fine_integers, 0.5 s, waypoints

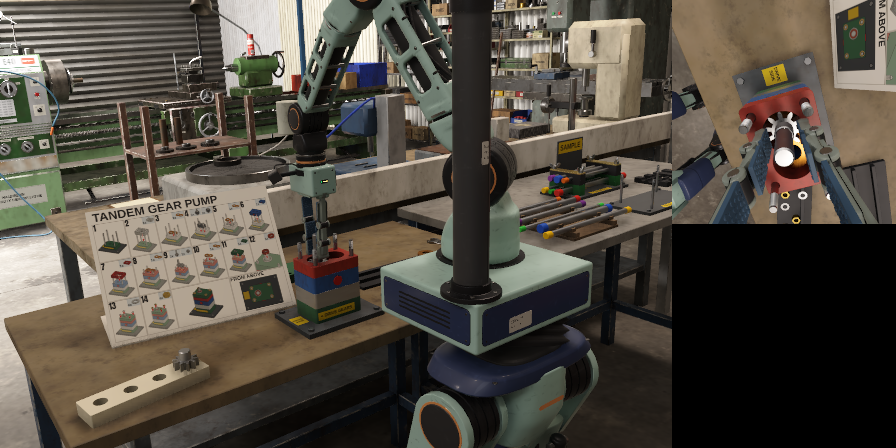R 435 75 169, 0 0 -100, 100 -2 0, 33. Base. Camera -723 800 608, 80 -54 -27, -57 -82 -5
43506,7538,16949,-22436,-21962,45,3282,0,0,0

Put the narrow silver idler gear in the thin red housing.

43316,8489,25232,-22428,-21964,27,3287,7,13,0
